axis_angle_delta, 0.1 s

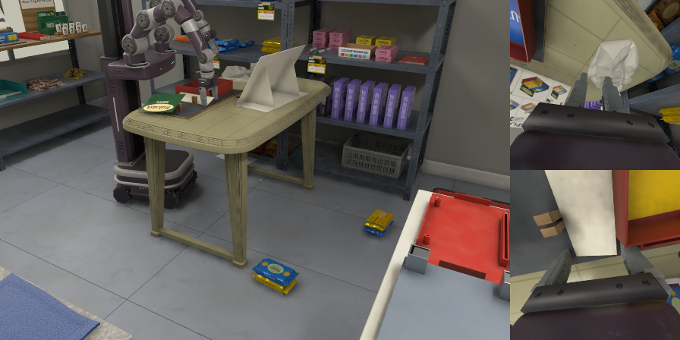R 477 -261 749, 2 7 -100, 27 96 7, 89. L 376 222 906, 47 5 -88, -9 100 0, 30. Base. Camera 1124 -2221 1370, -18 88 -45, 98 21 1

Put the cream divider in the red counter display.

right position: 0.0 0.1 -0.5; rotation: -0.24 -0.97 0.05 0.2
left position: 0.0 0.0 0.0
